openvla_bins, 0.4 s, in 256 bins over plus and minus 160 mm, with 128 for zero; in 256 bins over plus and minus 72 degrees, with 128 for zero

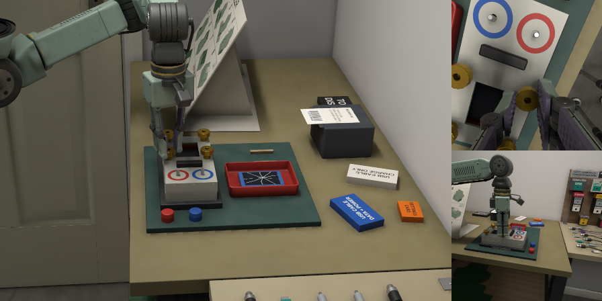R -109 -12 1449, -2 88 47, -90 19 -40, 22. Camera 767, 2 -88 -47

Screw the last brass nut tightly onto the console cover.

128 128 128 125 208 171 1
